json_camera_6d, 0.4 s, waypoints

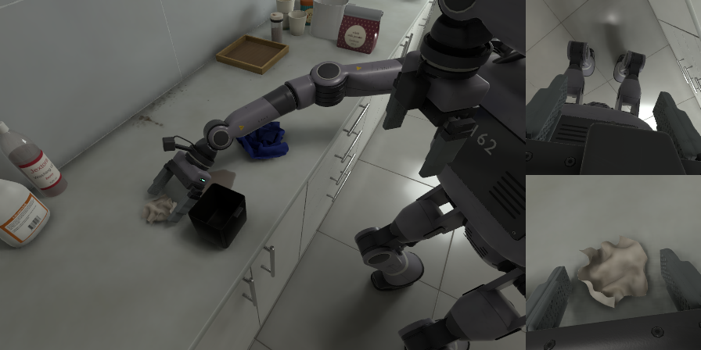R -234 67 715, -63 77 9, -63 -58 52, 94. L 220 -47 443, 4 65 76, -23 -73 64, 94. Camera 599, -4 -65 -76
{"right": {"position": [-0.234, 0.067, 0.715], "rotation": [-0.454, -0.271, -0.849, -0.631, -0.575, 0.521], "gripper": 0.094}, "left": {"position": [0.220, -0.047, 0.443], "rotation": [-0.973, 0.197, -0.120, -0.227, -0.731, 0.644], "gripper": 0.094}}

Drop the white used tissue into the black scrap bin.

{"right": {"position": [-0.234, 0.068, 0.716], "rotation": [-0.455, -0.270, -0.849, -0.631, -0.575, 0.521], "gripper": 0.094}, "left": {"position": [0.220, -0.047, 0.443], "rotation": [-0.973, 0.197, -0.120, -0.227, -0.731, 0.644], "gripper": 0.094}}
